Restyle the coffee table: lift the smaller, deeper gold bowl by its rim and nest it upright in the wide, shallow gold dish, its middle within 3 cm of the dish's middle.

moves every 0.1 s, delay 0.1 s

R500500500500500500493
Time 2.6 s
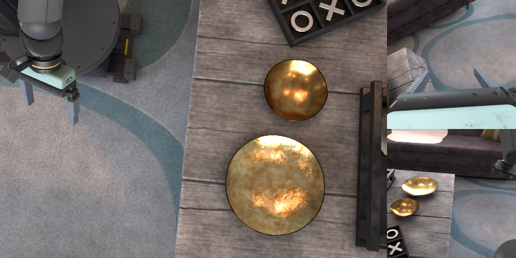C581 R420710292484578439410513540110e459580341

R507502502501499498500
R518504506502498495491
R532508511504497492500
R545511515506496489493
R551513517507495487500e491494494
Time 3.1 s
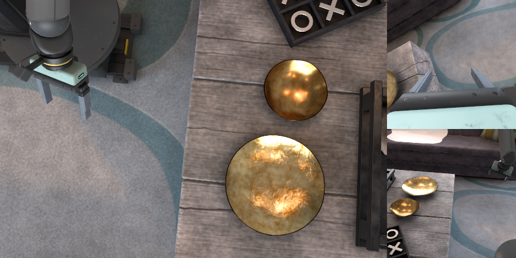C581 R434714297497582444410522537089e458578341

R552513518507494486493e489497490
R552513518507494486500e491501489
R553512519507494486493e493504488
R553512518507494486500e493507486
R552513518508494487493e493511484
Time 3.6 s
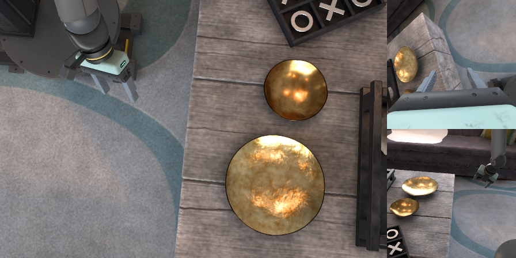C581 R463721307524586456414540532075e455580336

R552513517508494486500e495514483
R553513518507495486493e496518482
R552513518507495486500e496522482
R552513517507494486493e496525481
R551514517506495488500
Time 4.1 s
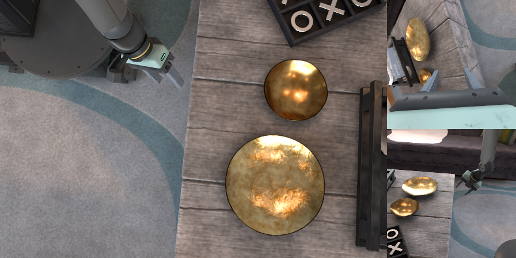C581 R492728316550582471424557530054e453590327

R550514516504497492493
R550515515502498496500
R548516514501499498493e524522514
R548516514e525521518
R548517513500500500493e527521523
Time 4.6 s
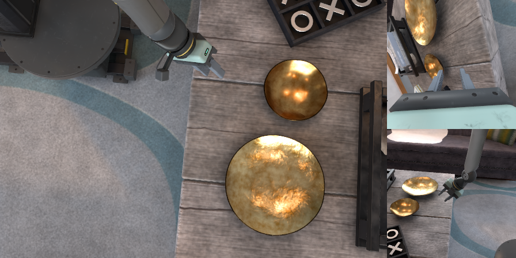C581 R520736324557579476428562530040e465602333

R548519512e526524524
R546520510
R541520508
R534519505
R524515501
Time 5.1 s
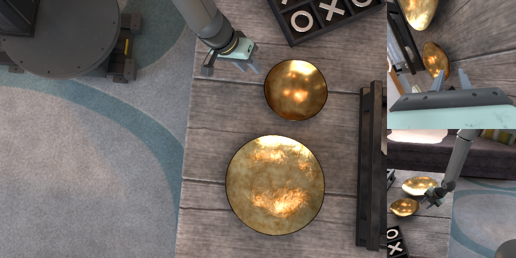C581 R542746329557579476427562530033e476614344

R515511499
R507507499
hold
hold
R501501499
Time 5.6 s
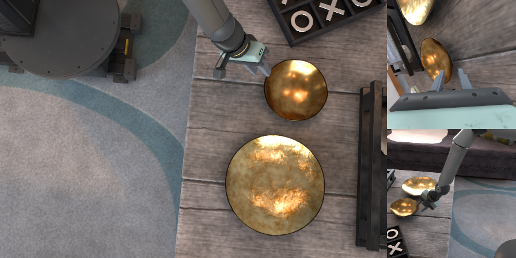C581 R548751329557579476427562530033e479621348

R506510496
R511519492
R513522492
R513520493
R510515496
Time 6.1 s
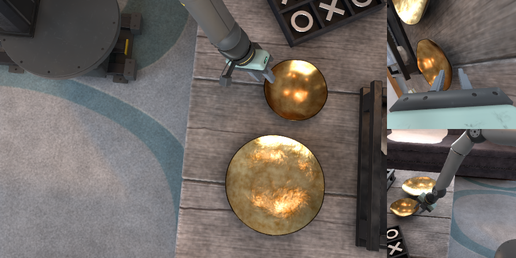C581 R553759326557579476427562530033e480630348

R506509497500501500467
R503504498
R501502500
R501500500
hold
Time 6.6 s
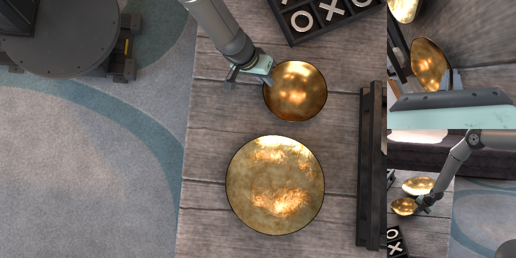C581 R555763325556579476427561531007e480637350

hold
hold
hold
R499491500e496491491
R498480499e496480489
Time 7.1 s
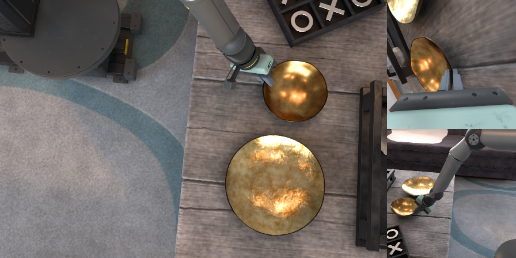C581 R555762325556579476427561531007e480637351

R497469493500501499500e498469492
R495464488500502499500
R494466475500504499500
R495472464500506500500
R495481456500507500500
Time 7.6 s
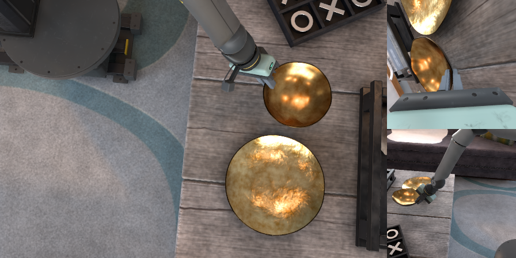C581 R552745315554580473428560536007e478620345

R493489454500507500500
R491495453499507499500
R491498452499507498500
R491501452499507499500
R490504453500507500500
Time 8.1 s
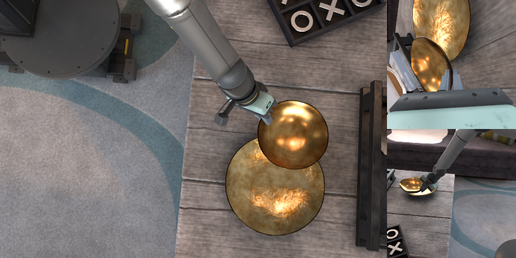C581 R548743291550581468433559545007e473621339

R490507455500506500500
R490512456499506499500
R492516463499506499500
R494518472499505499500
R497515483
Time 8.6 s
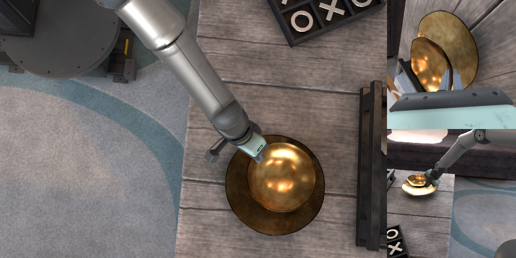C581 R543750268544582463438558553007e469636333

R498512492
R500506497499500499500
hold
hold
hold
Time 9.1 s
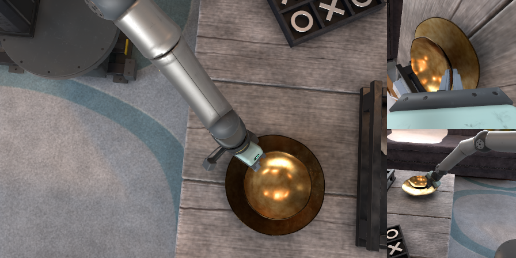C581 R542754264544582462438558554007e467646332

hold
hold
R501498500
hold
hold
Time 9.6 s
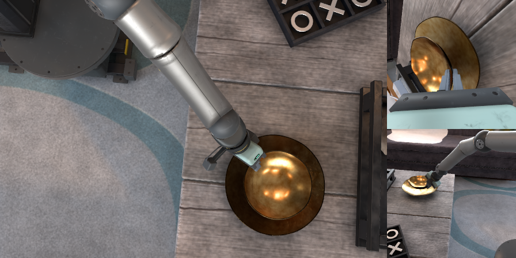C581 R542754265544582462438558554007e467646332

hold
R502507500498500500500
R502514501498500501500
R501515502498500501500
R501510500
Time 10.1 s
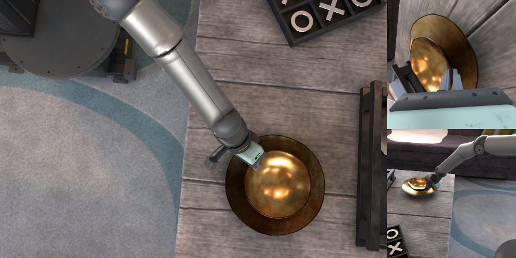C581 R543758265542582461437557553007e467651334

R501507500
R500504499
R501501499
hold
R500500501500500500500
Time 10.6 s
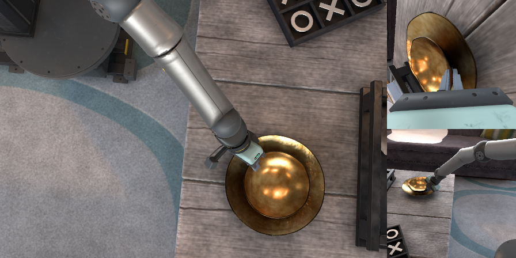C581 R543761265542582460437558552007e467657336

hold
R500501500501500500510
R500502499
R500502500500500500500
hold
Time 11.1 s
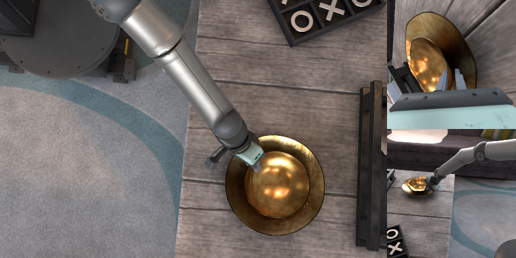C581 R543762265541582461437557553017e466658336

R500497501
R495491503
R491482507
R487471512
R483463517500500500540
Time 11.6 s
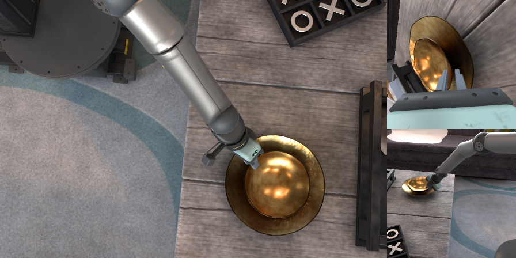C581 R540756267542582461437557553017e468647335

R481457519500500500540
R481456518501500501533
R485461514e492449499
R489470510e492463500
R494484505500500500500
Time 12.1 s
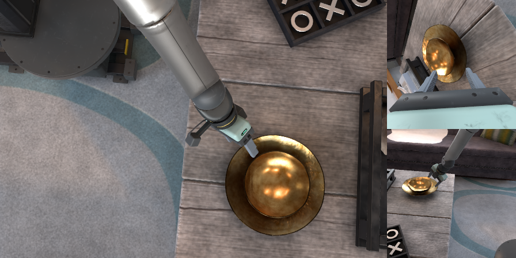C581 R530732277542582461437557553070e467609333

R499495502
hold
hold
hold
hold
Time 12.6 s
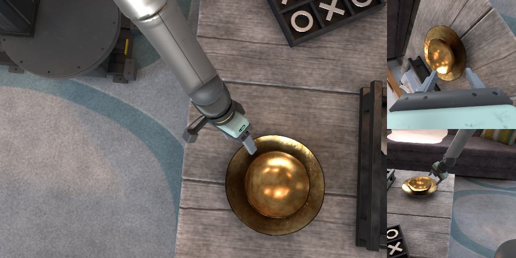C581 R530731277542582461437557553070e467608333

hold
hold
hold
hold
hold
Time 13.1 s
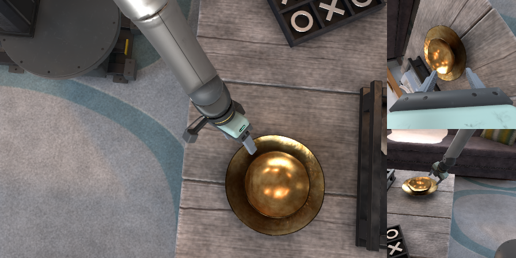C581 R530731277542582461437557553070e467608333

hold
hold
hold
hold
hold
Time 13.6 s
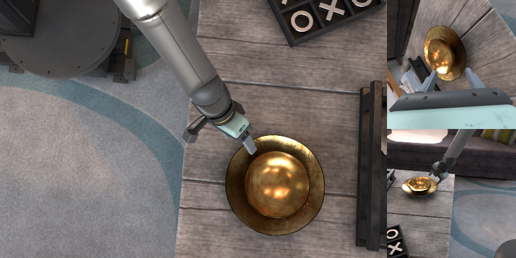C581 R530731277542582461437557553070e467608333

done
